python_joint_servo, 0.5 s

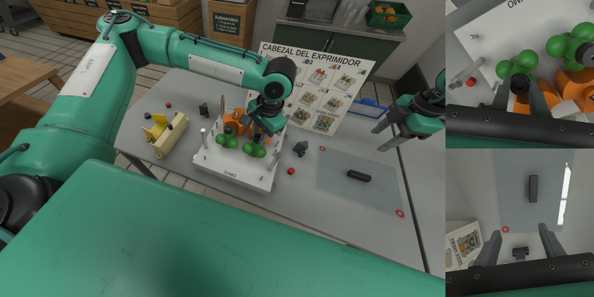R joints 113 62 -112 109 -80 85 -50, 541 -347 1000, -1 0 -100, -100 -9 1, 59. L joints 97 21 -95 115 95 -86 -127, 454 7 970, 0 1 -100, 63 77 1, 28. Torso joints 605. Base. Camera 122 21 1382, 51 17 -84, 32 -95 0
right.servo_j([1.967, 1.077, -1.949, 1.905, -1.403, 1.489, -0.871])
right.gripper.move(0.059)
left.servo_j([1.689, 0.371, -1.652, 1.998, 1.649, -1.498, -2.208])
left.gripper.move(0.028)
torso.move(0.605)
base.move(0.000, 0.000, 0.000)

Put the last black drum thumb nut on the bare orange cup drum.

left.servo_j([1.692, 0.372, -1.648, 1.998, 1.656, -1.502, -2.209])
left.gripper.move(0.042)
